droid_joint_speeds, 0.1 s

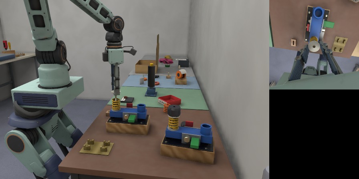R joints -99 -36 -80 141 -44 56 26, 308 21 193, 0 0 -100, 41 -91 0, 41. Torso joints 329. Base. Camera 545 -907 483, -15 94 -29, 99 16 -1

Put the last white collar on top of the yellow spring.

[-0.04, 0.02, -0.06, 0.05, -0.03, -0.08, 0.03, 0.74, 0.000, 0.000, 0.000, 0.00]
